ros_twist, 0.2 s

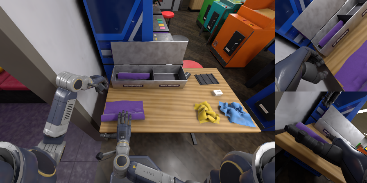R 327 95 5, 47 3 -88, 88 6 47, 96, tips 122 29 46, 26 140 101, 5 150 106, -17 145 98, -40 123 85. L 497 207 172, 7 -2 -100, -97 25 -7, 22, tips 15 -28 125, 21 -66 126, 4 -66 126, -13 -66 121, -28 -68 110. Base. Head 0 52. Camera 107 1 660, 61 0 -79, 0 -100 0

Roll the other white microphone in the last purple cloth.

right_twist: {linear: {x: -0.001, y: -0.001, z: -0.039}, angular: {x: 0.00, y: 0.00, z: 0.00}}
right_gripper: {position: 0.096}
right_thumb: {thumb_x: 0.001, thumb_y: -0.058, thumb_z: -0.033}
right_index: {index_x: 0.000, index_y: 0.000, index_z: 0.000}
right_middle: {middle_x: 0.000, middle_y: 0.000, middle_z: 0.000}
right_ring: {ring_x: 0.000, ring_y: 0.000, ring_z: 0.000}
right_little: {little_x: 0.000, little_y: 0.000, little_z: 0.000}
left_twist: {linear: {x: 0.000, y: 0.000, z: 0.000}, angular: {x: 0.00, y: 0.00, z: 0.00}}
left_gripper: {position: 0.022}
left_thumb: {thumb_x: 0.000, thumb_y: 0.000, thumb_z: 0.000}
left_index: {index_x: 0.000, index_y: 0.000, index_z: 0.000}
left_middle: {middle_x: 0.000, middle_y: 0.000, middle_z: 0.000}
left_ring: {ring_x: 0.000, ring_y: 0.000, ring_z: 0.000}
left_little: {little_x: 0.000, little_y: 0.000, little_z: 0.000}
cmd_vel: {linear: {x: 0.000, y: 0.000}, angular: {z: 0.00}}
head: {pan: 0.00, tilt: 0.00}
